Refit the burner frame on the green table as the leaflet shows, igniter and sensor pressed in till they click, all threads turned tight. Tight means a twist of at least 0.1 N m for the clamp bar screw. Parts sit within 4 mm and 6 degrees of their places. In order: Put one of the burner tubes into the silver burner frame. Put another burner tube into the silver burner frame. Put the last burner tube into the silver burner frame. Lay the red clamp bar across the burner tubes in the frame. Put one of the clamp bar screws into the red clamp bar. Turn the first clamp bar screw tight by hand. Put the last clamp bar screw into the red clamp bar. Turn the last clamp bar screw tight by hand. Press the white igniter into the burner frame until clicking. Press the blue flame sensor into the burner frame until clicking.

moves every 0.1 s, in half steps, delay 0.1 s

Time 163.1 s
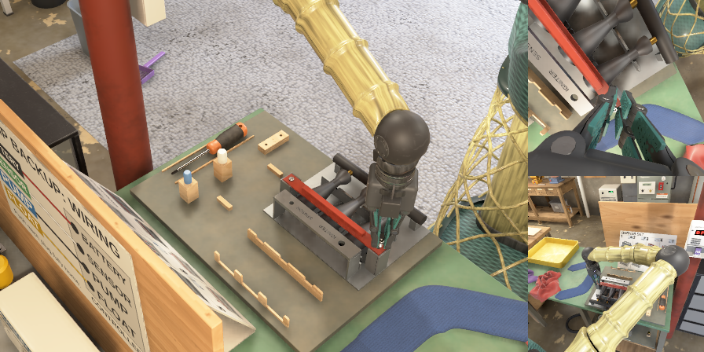C546 R558748451500600499599500484009e509653556

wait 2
R498506502e499514490
R496514502e499516488
R498518502e501514484
R500516502500500502500e501512484
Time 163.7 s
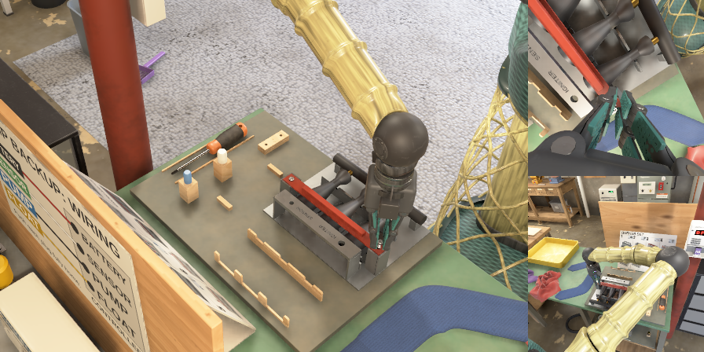C546 R557749451500600500599500484009e508655556

R502510502
hold
hold
R504506500500542500500
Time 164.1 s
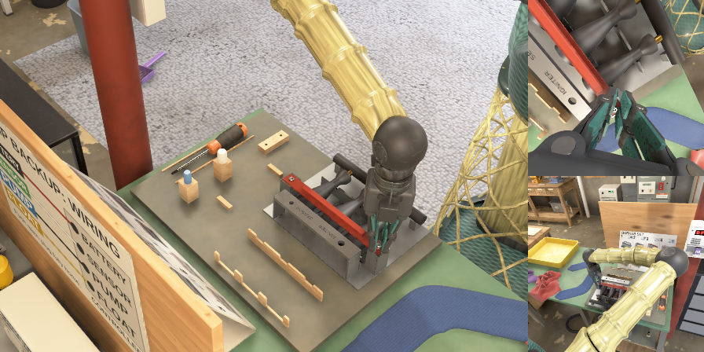C546 R557751451499600499599501484010e508656556

R508506499500586500500
R508506497500598500500
R508506497500598500500
R506506494500600500500e506498476
